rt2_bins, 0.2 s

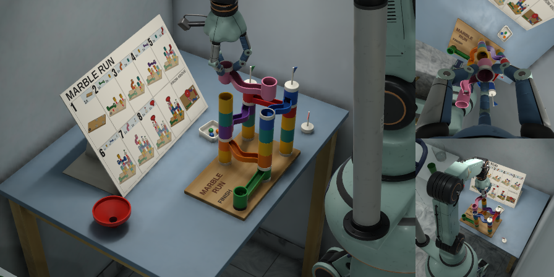R 355 56 310, 0 -5 -100, 11 -99 5, 28, tips 0 -21 146, 20 11 146, -19 11 146. Base. Camera -413 1120 1202, 47 -60 -65, -80 -61 -1

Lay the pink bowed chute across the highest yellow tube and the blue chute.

0 126 130 120 128 128 127 232 128 128 128 128 128 128 128 128 128 128 128 128
